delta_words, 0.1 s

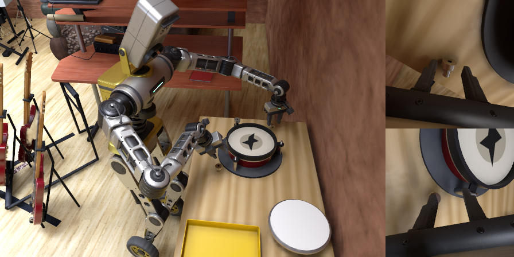R 86 956 927, 49 84 22, 86 -51 2, 44. L 374 1010 1188, -1 100 4, -96 0 -28, 44. Base. Camera 1060, -2 66 75, 100 3 0

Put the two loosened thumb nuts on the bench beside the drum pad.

R right 3 up 3 away 13 tipaway 1 ccw 3 tipright 12 close 3 L right 1 down 1 near 4 tipaway 10 tipleft 3 B500500500
